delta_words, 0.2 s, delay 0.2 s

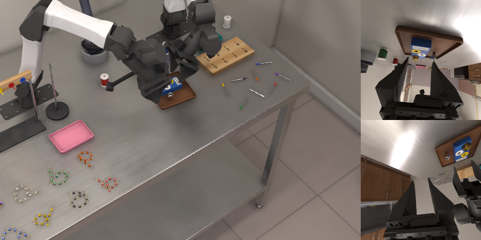R -13 1341 1236, 57 82 9, -17 0 99, 34. L 60 1418 1412, -59 73 -34, 47 -3 -88, 57. Camera 2327, 4 76 65, 100 -5 0

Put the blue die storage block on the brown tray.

R right 0 L right 34 up 45 away 21 tipaway 4 ccw 1 tipright 6
